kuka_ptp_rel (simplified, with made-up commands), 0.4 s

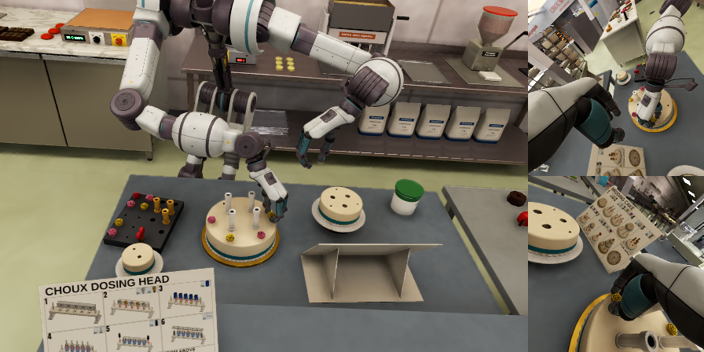R joints 78 -9 -91 85 35 -61 40, 482 453 106, -1 0 -100, 50 86 0, 17, tips 20 39 153, 30 77 154, 5 77 155. L joints -16 72 50 111 103 -76 -38, 491 561 374, 0 0 -100, -71 71 0, 28, tips 21 -34 153, 30 -82 155, 6 -82 155. Torso joints 494. Base. Camera 1443 704 1021, -76 -23 -61, -35 93 8

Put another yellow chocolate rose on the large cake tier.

R: PTP_REL {A1 0.70, A2 0.03, A3 0.83, A4 1.31, A5 0.57, A6 -1.46, A7 0.12}
R: GRIP(26.3)
R: SET_thumb({thumb_x 0.2, thumb_y -6.4, thumb_z 0.0})
R: SET_index({index_x 0.8, index_y 7.0, index_z 0.5})
R: SET_middle({middle_x -0.2, middle_y 6.5, middle_z 0.2})
L: PTP_REL {A1 -0.03, A2 -0.09, A3 0.07, A4 0.13, A5 -0.07, A6 -0.06, A7 0.07}
L: GRIP(28.1)
